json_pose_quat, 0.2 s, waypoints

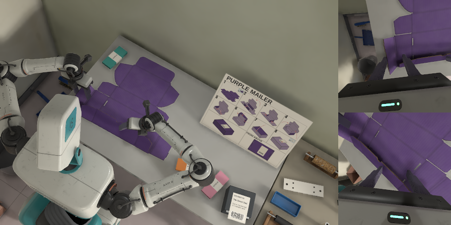R 393 -63 34, 1 43 -90, 51 -78 -36, 89. L 411 210 78, 0 -6 -100, 3 -100 6, 56. Base. Camera -180 -405 1686, 40 13 -91, 49 -87 9
{"right": {"position": [0.393, -0.063, 0.034], "rotation": [0.210, -0.941, -0.257, -0.064], "gripper": 0.089}, "left": {"position": [0.411, 0.210, 0.078], "rotation": [0.032, 0.999, 0.013, 0.000], "gripper": 0.056}, "base": [0.000, 0.000, 0.000]}

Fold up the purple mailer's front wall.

{"right": {"position": [0.394, -0.064, 0.016], "rotation": [0.217, -0.940, -0.259, -0.058], "gripper": 0.090}, "left": {"position": [0.415, 0.206, 0.086], "rotation": [0.040, 0.999, 0.010, -0.002]}}
